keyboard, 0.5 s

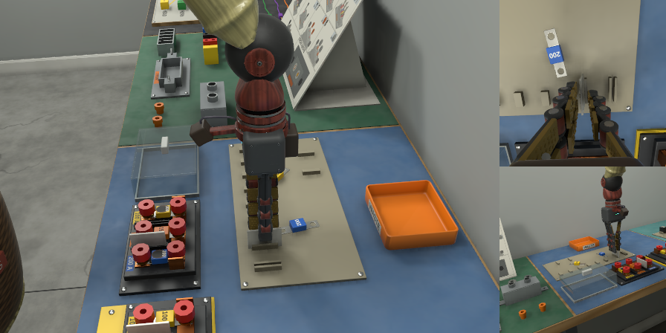R -1 532 608, -1 100 1, 8 1 -100, 14. Camera 583, -2 57 82, 100 4 0

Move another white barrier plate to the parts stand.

> a12 r23 s1
